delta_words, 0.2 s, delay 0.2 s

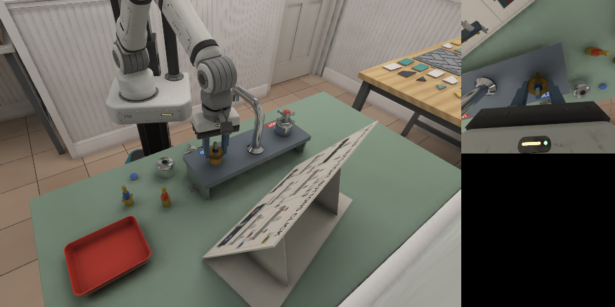R -17 481 522, 0 100 0, -93 0 -37, 39. Camera 1414, 3 68 73, 100 -5 0

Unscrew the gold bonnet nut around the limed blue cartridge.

R up 1 away 1 open 14
